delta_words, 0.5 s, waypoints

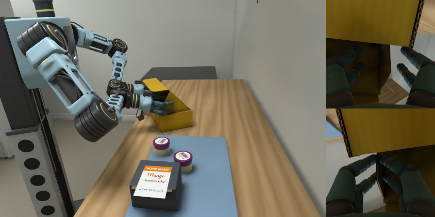R 7 359 896, 96 25 15, -12 -15 98, 0, tips 19 -11 131, 19 3 130, -19 8 131, -19 -6 131. L -52 359 1094, 90 25 35, -39 11 91, 66, tips 19 42 131, 19 -40 131, -19 -40 131, -19 40 131. Base. Camera 474, -2 38 92, 100 6 0

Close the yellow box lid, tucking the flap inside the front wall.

R down 1 tipaway 0t500510496i500486492m500486494r500515491 L left 55 up 14 near 8 tipaway 4 cw 7 tipleft 1 close 1t500499501i500499500m500499500r500501500
